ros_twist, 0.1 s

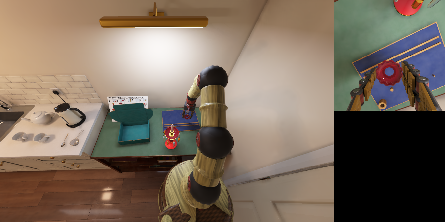R 553 -259 215, 0 0 -100, 66 75 0, 55. Base. Camera 50 158 1080, 58 -24 -78, -38 -93 0

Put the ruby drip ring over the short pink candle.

twist: {linear: {x: -0.065, y: 0.132, z: 0.172}, angular: {x: 0.04, y: -0.04, z: 0.16}}
gripper: {position: 0.046}
cmd_vel: {linear: {x: 0.000, y: 0.000}, angular: {z: 0.00}}
